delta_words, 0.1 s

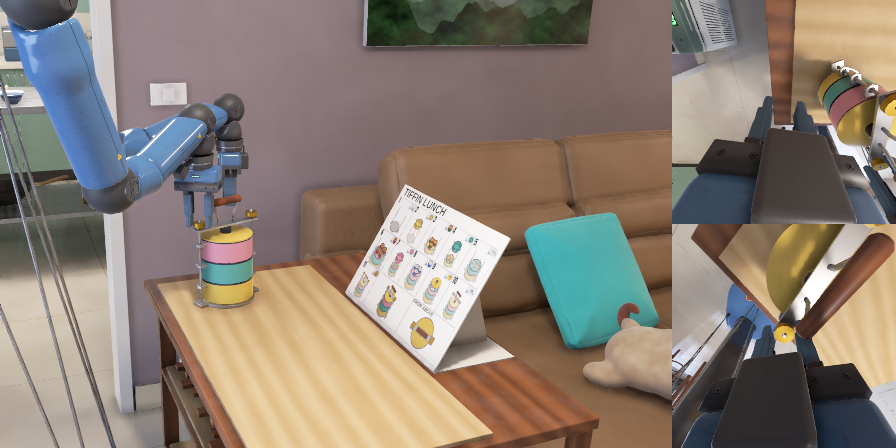R -286 525 1622, 0 100 0, 100 0 -8, 32. L -248 535 1839, -1 100 0, 22 0 -97, 32. Base. Camera 1539, 1 31 95, 100 -3 0

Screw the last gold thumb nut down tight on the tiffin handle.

R up 1 cw 20 close 12 L right 0 B500500500
